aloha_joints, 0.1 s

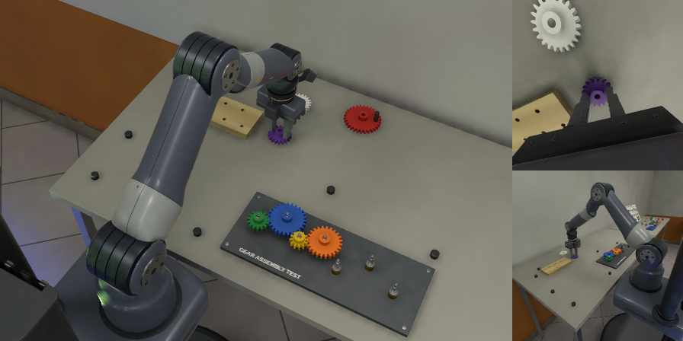R joints 2 54 67 0 59 5, 614 -22 25, 1 0 -100, -13 -99 0, 32. Torso joints 457. Base. Camera -330 -480 1177, 54 30 -78, 49 -87 0
[0.041, 0.950, 1.161, 0.003, 1.021, 0.093, 0.29, 0.457, 0.000, 0.000, 0.000]

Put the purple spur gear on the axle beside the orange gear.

[0.041, 0.950, 1.160, 0.003, 1.021, 0.093, 0.29, 0.457, 0.000, 0.000, 0.000]
